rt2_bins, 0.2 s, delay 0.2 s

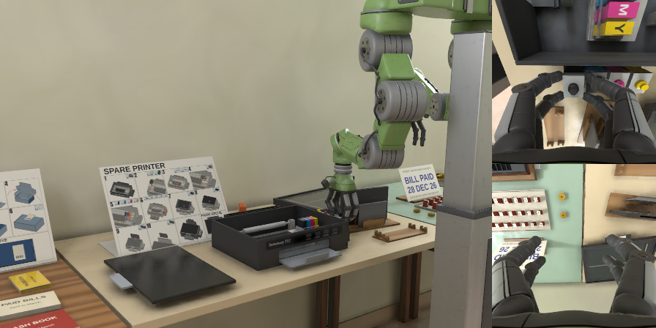R 467 -408 286, 0 0 -100, 0 100 0, 99, tips 19 -58 146, 18 58 146, -18 57 147, -18 -57 146. L 349 69 88, 1 0 -100, 100 -2 1, 29, tips 19 21 146, 18 -24 146, -18 -23 146, -18 22 146. Base. Camera -897 1309 567, 81 -55 -17, -56 -83 0

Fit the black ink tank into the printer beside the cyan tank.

0 128 128 128 128 128 128 55 128 128 128 128 128 128 128 128 128 128 128 128 128 128 127 128 128 128 174 128 132 128 128 124 128 128 124 128 128 132 128 128 128 128
